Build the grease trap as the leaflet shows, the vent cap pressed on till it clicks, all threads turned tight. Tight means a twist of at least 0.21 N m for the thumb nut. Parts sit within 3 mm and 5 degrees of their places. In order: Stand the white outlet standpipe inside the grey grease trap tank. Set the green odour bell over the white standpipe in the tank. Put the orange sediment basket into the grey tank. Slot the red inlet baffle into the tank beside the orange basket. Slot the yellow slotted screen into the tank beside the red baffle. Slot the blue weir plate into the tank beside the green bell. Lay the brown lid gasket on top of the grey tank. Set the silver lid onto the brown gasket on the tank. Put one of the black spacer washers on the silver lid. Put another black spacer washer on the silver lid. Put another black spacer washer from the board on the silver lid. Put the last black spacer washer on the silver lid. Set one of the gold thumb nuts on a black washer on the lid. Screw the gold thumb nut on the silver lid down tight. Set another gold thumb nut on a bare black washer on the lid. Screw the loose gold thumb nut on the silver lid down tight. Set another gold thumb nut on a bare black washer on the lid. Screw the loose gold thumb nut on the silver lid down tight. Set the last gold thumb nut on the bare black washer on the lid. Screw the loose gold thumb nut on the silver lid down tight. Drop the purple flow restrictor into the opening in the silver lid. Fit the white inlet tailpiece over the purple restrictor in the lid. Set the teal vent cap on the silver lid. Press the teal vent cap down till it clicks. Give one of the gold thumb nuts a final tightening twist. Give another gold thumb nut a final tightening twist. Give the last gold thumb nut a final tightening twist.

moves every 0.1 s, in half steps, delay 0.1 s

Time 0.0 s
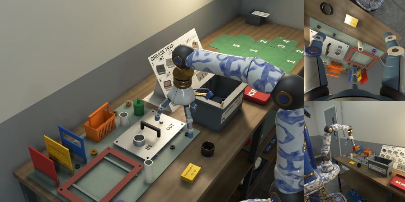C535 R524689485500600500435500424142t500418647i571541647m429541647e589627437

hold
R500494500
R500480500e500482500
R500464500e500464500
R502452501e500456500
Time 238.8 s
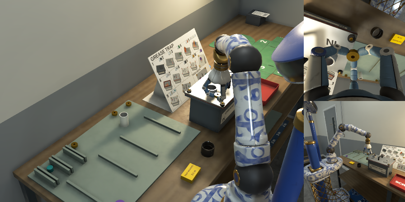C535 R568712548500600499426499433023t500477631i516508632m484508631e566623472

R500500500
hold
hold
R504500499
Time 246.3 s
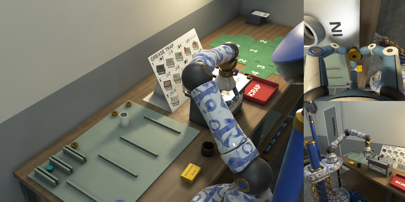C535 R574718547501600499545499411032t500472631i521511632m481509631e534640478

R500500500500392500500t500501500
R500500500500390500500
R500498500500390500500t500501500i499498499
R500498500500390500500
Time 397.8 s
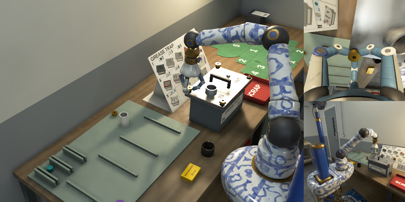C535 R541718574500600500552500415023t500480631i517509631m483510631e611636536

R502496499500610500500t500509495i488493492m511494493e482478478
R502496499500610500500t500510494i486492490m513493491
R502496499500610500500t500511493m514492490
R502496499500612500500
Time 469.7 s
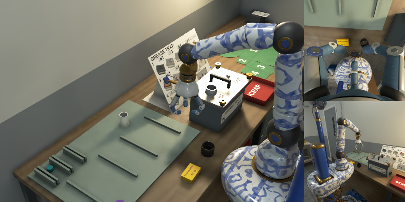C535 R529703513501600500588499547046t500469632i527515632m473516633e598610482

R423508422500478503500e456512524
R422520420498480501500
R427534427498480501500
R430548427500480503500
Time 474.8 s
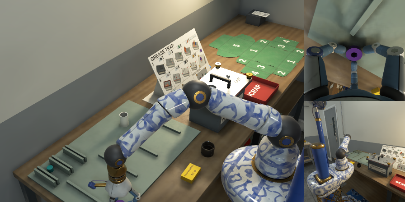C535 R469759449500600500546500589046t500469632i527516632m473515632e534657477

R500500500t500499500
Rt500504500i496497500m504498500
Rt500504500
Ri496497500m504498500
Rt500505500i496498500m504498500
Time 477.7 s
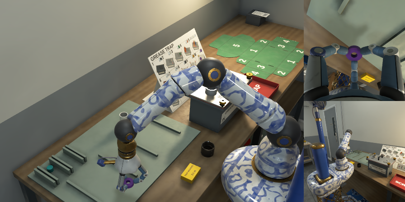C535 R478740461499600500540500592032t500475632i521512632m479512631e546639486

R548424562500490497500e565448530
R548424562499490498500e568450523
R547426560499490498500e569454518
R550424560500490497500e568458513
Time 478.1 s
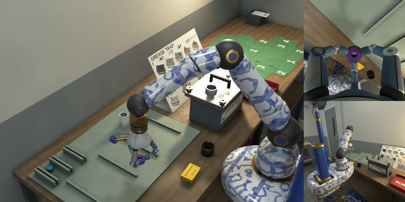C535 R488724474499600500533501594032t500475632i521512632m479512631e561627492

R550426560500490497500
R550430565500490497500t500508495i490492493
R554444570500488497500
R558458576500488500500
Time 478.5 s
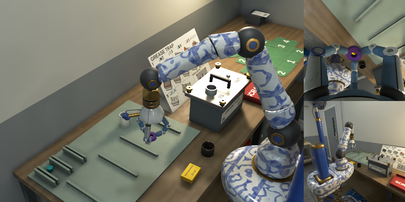C535 R499708488500600500526500597032t500475632i521512632m479512631e576618494

R563474580500486500500
R566486583500486497500
R564496585500486497500
R565500586500486497500
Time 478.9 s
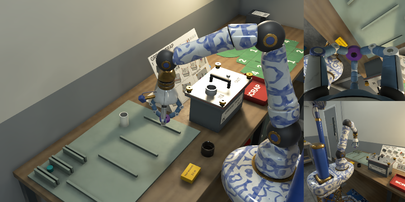C535 R513702505500600500516500599032t500475632i521511632m479512631e589613492

R567500585502486499500
R567498585502486499500
R566498583499488498500
R564500585499488498500
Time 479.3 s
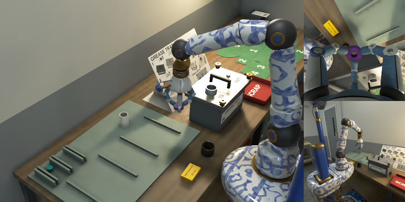C535 R527701523500600500505500600032t500475632i521511632m479512631e596611490

R564500585502486499500
R566500583502486499500e518502519
R566500583502486499500e518506526
R565500586502486499500
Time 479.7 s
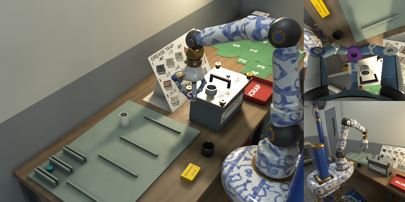C535 R541701541500600499495501600032t500475632i521511632m479512631e600611493

R564498585502486499500
R566498583502486499500
R566500583502488499500
R561504577500488500500
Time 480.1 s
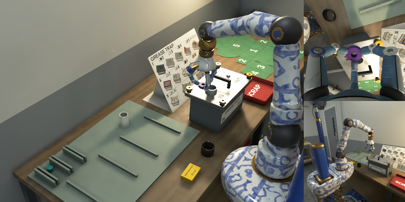C535 R555701560500600499485501599032t500475632i521511632m479512631e603613500

R541518552500490500500
R520532525502496499500
R506526508
hold
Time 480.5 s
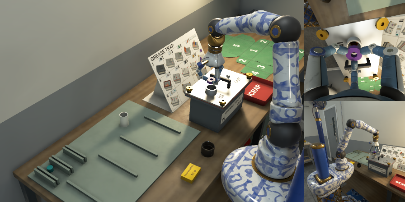C535 R565705571500600499478501598032t500475632i521511632m479512631e605615507

hold
hold
R499502498
R500506500t500509495m509495496
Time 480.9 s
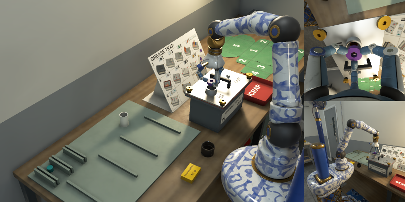C535 R565706572501600499478501598032t500475632i521511632m479512631e605616507

R500508500497500500500
R502510499
R503510500
R503508500498500501500
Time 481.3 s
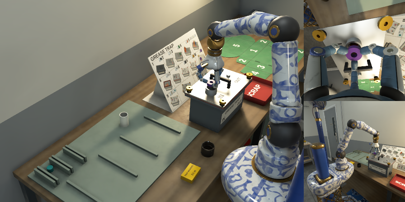C535 R565708571501600498478502598033t500475632i521511632m479512632e605616508

R500508500
R500510500
R502510499i490493494
R502510499
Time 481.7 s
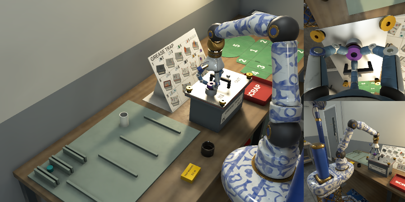C535 R565710571500600497478503598033t500475632i521511632m479512632e605616509

R501510502
R500510500
R500510500
R500510500
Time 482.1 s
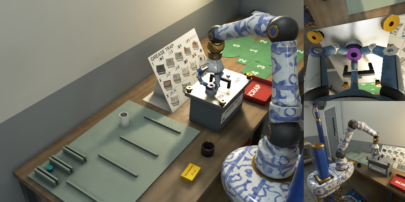C535 R565713571501600497478503598032t500475632i521512632m479512632e605617510

R500500500
hold
hold
hold
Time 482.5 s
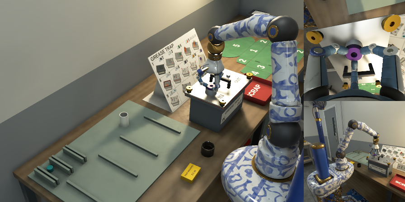C535 R565713571500600497478503598032t500475632i521511632m479512632e605617510

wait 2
Rt500508496i492493495m507495497
Rt500503498i496497498m503498499
R500500500498500501500t500499500i500500501m500500501
Ri501501500m499501500
Rt500498500i502501500m499501500
Rt500498500i502501500m498501500
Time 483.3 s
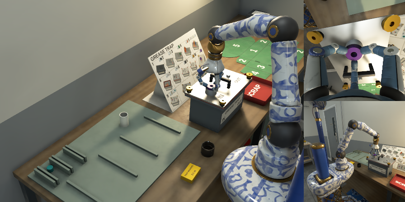C535 R565713571500600497478503598035t500473632i522512632m478513632e605617511

Rt500497500i503502500m497502500
hold
Rm497502500
Ri502501500
hold
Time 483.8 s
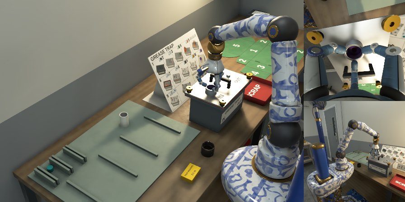C535 R565713571500600497478503598041t500470632i525514632m476515631e605617511

hold
R500476500m499500501
R500454500
R500452500m500500501
R500460500
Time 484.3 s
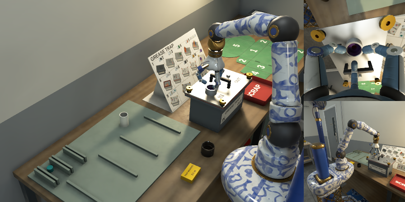C535 R565708571500600497478503598043t500470632i526514632m474515632e605616509

R500478500i500501501
hold
hold
hold
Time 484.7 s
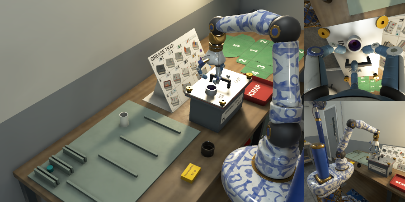C535 R565703571500600497478503598044t500470632i526515632m475515632e605615507

Rt500499502i502501502m498501502
Rt500489509i511506510m488506510
Rt500471515i527516515m472516515
Rt500461513i536521512m464521512
Rt500466505i532518504m468518504
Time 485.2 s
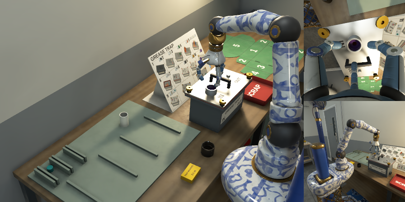C535 R565703571500600497478503598086t500449646i545526646m455526646e605615507

Rt500478499i520511499m481511499
Rt500488498
Ri503502499m497502499
hold
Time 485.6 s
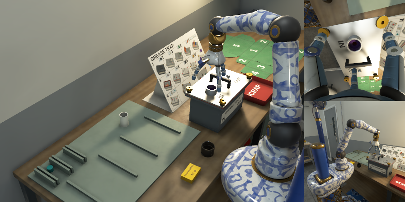C535 R565703571500600497478503598142t500419647i571541647m430540647e605615507

R487500499t500510500i495497500m504498500
R464500498t500513500i490494500m509495500
R438500495503500500500t500511499i491495499m509495499
R415500494504500502500t500507499i492495499m509495499
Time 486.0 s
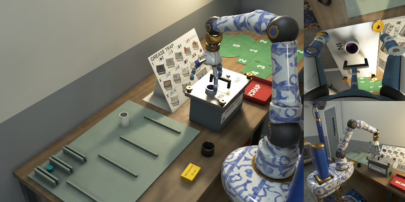C535 R560703571500600497478503598129t500429647i563536647m436537647e604616508

R401498491503500505500t500505500i491495500m509495500
R395500493503500505500t500505500i490494500m510494500
R394500491503500505500t500505500i490494500m510494500
R394500491503500505500t500506500i490494500m510494500
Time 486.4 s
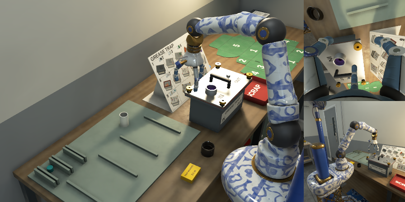C535 R539703570498600499478500598106t500437647i552530647m448530647e597619513

R395500493505500504500t500507500i490494500m510494500
R395500493505500504500t500508500i490494500m510494500
R395504493505500507500t500508500i490494500m510494500
R398510493505500507500t500508500i490494500m510494500e443542523
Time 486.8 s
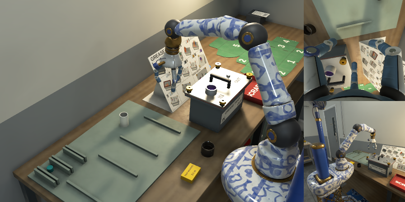C535 R516703568496600502478497598082t500446647i540523647m460523647e584626518

R399522492503500505500t500508500i491495500m509495500
R403538494503500505500t500511500i495498500m505497500
R411552494505500504500t500512500i497498500m503498500
R415560494505500504500t500501500i498499500m502499500
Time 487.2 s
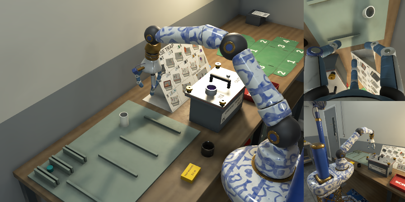C535 R494709567493600505479494598060t500458647i531518647m469518647e570637522

R419564496503500505500t500505499i490494497m510494497
R419566496503500505500t500503500i499500500m501500500
R423568498505500504500t500505500
R427568497505500504500t500503500
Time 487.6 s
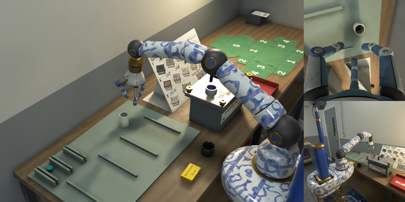C535 R476723565491599507479491597049t500463646i527515646m473515646e555653523

R443564499t500502500
R470558502
R489540505
hold
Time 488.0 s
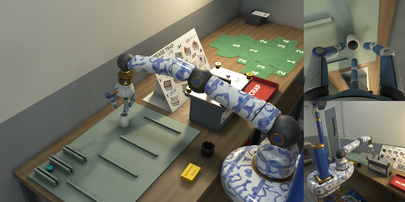C535 R466736565490599508479490597052t500466646i529517647m471517647e544671521

R498502501
R500500500
hold
R502508499
R502522499500498503500
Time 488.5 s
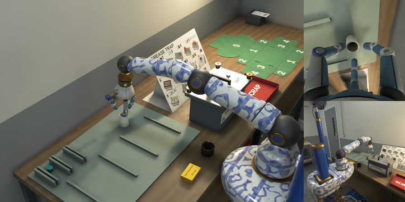C535 R466738565490599509479489597052t500466646i529517647m471517647e543672521

R503532500
R503532500
R500528500
R500524500
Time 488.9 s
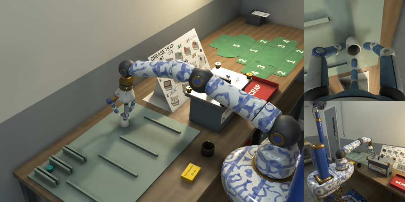C535 R466744565489599508478489597052t500466646i529517647m471517647e545671522

R500518500
hold
hold
hold
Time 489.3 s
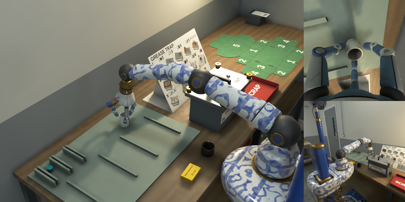C535 R466747565489599508478489597052t500466646i529517647m471517647e544673522

Rt500505500i496497500m504497500
hold
Rt500505500i495497500m505497500
Rt500505500i495497500m505497500
Rt500504500i495497500m505497500
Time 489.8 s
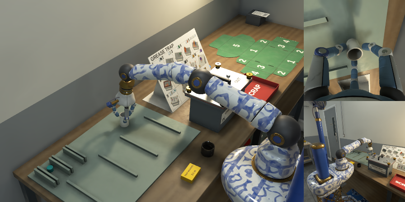C535 R466747565489599508478489597042t500471646i525515647m475515647e544673522

Rt500505500i495497500m505497500
Rt500504499i494497498m506497498
Rt500513495i483490492m517491492
Rt500521490i473485484m526485484
